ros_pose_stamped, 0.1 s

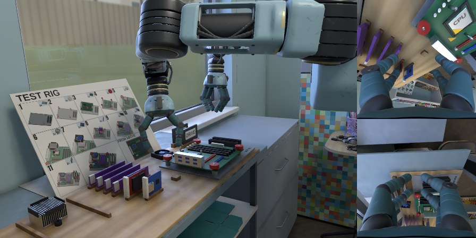R 506 -188 135, 0 13 -99, -100 2 0, 17, tips 19 -17 131, 19 16 132, -19 17 131, -19 -17 131. L 478 178 103, -23 25 -94, -76 -65 1, 72, tips 19 45 131, 19 -44 131, -19 -44 132, -19 44 132. Base. Camera -5 783 342, 56 -80 -22, -82 -56 -5
right_pose: {position: {x: 0.5057, y: -0.1878, z: 0.1350}, orientation: {x: -0.697, y: 0.714, z: 0.048, w: 0.047}}
right_gripper: {position: 0.0171}
right_thumb: {thumb_x: 0.0185, thumb_y: -0.0170, thumb_z: 0.1306}
right_index: {index_x: 0.0186, index_y: 0.0164, index_z: 0.1316}
right_middle: {middle_x: -0.0186, middle_y: 0.0172, middle_z: 0.1312}
right_ring: {ring_x: -0.0186, ring_y: -0.0170, ring_z: 0.1313}
left_pose: {position: {x: 0.4783, y: 0.1784, z: 0.1034}, orientation: {x: -0.894, y: 0.413, z: 0.159, w: 0.067}}
left_gripper: {position: 0.0721}
left_thumb: {thumb_x: 0.0186, thumb_y: 0.0445, thumb_z: 0.1313}
left_index: {index_x: 0.0186, index_y: -0.0437, index_z: 0.1315}
left_middle: {middle_x: -0.0186, middle_y: -0.0440, middle_z: 0.1316}
left_ring: {ring_x: -0.0186, ring_y: 0.0436, ring_z: 0.1315}
base: {forward: 0.0000, left: 0.0000, turn_left: 0.000}

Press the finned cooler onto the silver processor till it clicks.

right_pose: {position: {x: 0.5059, y: -0.1883, z: 0.1342}, orientation: {x: -0.697, y: 0.714, z: 0.048, w: 0.046}}
right_gripper: {position: 0.0169}
right_thumb: {thumb_x: 0.0184, thumb_y: -0.0164, thumb_z: 0.1315}
right_index: {index_x: 0.0186, index_y: 0.0160, index_z: 0.1309}
right_middle: {middle_x: -0.0186, middle_y: 0.0176, middle_z: 0.1313}
left_pose: {position: {x: 0.4939, y: 0.2377, z: 0.1036}, orientation: {x: -0.970, y: 0.197, z: 0.138, w: 0.026}}
left_gripper: {position: 0.0659}
left_thumb: {thumb_x: 0.0186, thumb_y: 0.0405, thumb_z: 0.1313}
left_index: {index_x: 0.0186, index_y: -0.0397, index_z: 0.1315}
left_middle: {middle_x: -0.0186, middle_y: -0.0410, middle_z: 0.1316}
left_ring: {ring_x: -0.0186, ring_y: 0.0396, ring_z: 0.1315}
